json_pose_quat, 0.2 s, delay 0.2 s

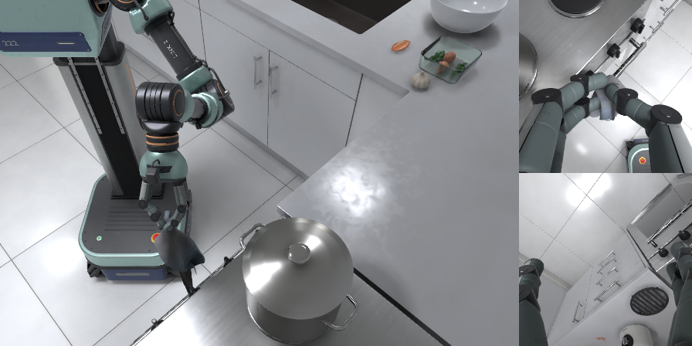R 629 8 1237, 0 0 -100, 0 100 0, 126, tips 0 -75 146, 12 74 147, -12 74 147. L 586 355 1068, 57 -3 -82, -10 -99 -4, 0, tips 0 8 145, 12 -6 146, -12 -5 144. Camera 1037 538 1780, -63 0 -78, 0 100 0
{"right": {"position": [0.629, 0.008, 1.237], "rotation": [0.001, 0.000, -1.000, 0.001], "gripper": 0.126, "thumb": [0.000, -0.075, 0.146], "index": [0.012, 0.074, 0.147], "middle": [-0.012, 0.074, 0.147]}, "left": {"position": [0.586, 0.355, 1.068], "rotation": [0.003, -0.953, 0.053, -0.299], "gripper": 0.000, "thumb": [0.000, 0.008, 0.145], "index": [0.012, -0.006, 0.146], "middle": [-0.012, -0.005, 0.144]}}

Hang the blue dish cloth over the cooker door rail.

{"left": {"position": [0.599, 0.331, 1.065], "rotation": [-0.009, -0.946, 0.062, -0.319], "thumb": [0.000, 0.006, 0.144], "middle": [-0.012, 0.000, 0.142]}}
